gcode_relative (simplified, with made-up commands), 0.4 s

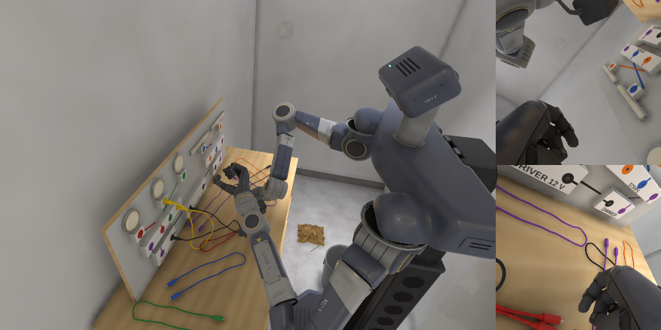R 412 -169 57, -10 -10 -99, 71 -70 0, 11, tips 17 28 107, 18 65 107, 6 44 74, -10 40 66, -22 39 59. L 527 -25 343, 93 -32 19, 33 94 0, 11, tips 17 -29 106, 18 -66 108, 7 -43 74, -10 -40 66, -21 -39 59. Base. Camera 302 626 878, 16 -79 -59, -98 -21 2

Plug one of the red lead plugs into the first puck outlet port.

T1 G91 G1 X-3.4 Y-2.9 Z0.5 A0.2 B-0.3 C10.5 S11.2
T2 G91 G1 X-3.2 Y-44.3 Z35.8 A0.1 B0.1 C-1.2 S10.7
